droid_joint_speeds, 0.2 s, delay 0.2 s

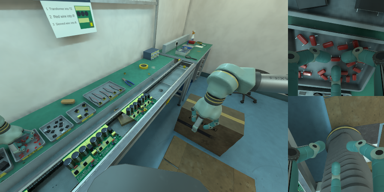R joints 108 43 -106 118 -108 96 21, 421 -163 280, 0 0 -100, -93 -38 0, 45, tips 0 -31 147, 26 15 146, -26 15 146. L joints 52 90 -80 73 -104 75 63, 288 718 82, 0 0 -100, -21 98 0, 21, tips 0 19 133, 16 -9 132, -16 -9 133. Torso joints 366. Base. Head 8 40. Camera 98 48 686, 76 9 -64, 14 -99 3

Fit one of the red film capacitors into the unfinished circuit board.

[0.00, 0.00, 0.00, 0.00, 0.00, 0.00, 0.00, 0.69, 0.000, 0.000, 0.000, 0.000, 0.000, 0.000, 0.000, 0.000, 0.000, -0.01, -0.01, -0.01, -0.01, 0.01, -0.02, 0.00, 0.85, 0.000, 0.000, 0.000, 0.000, 0.000, 0.000, 0.000, 0.000, 0.000, 0.000, 0.000, 0.000, 0.00, 0.00, 0.00]
